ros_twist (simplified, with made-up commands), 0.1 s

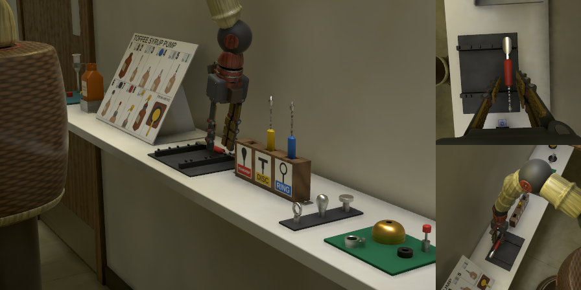R 558 -195 46, 6 25 -97, 97 -26 0, 38. Camera -668 -1382 482, 69 67 -25, 70 -72 -1

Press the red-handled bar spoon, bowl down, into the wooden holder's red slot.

twist: {linear: {x: 0.006, y: -0.006, z: -0.019}, angular: {x: 0.00, y: 0.00, z: 0.00}}
gripper: {position: 0.038}
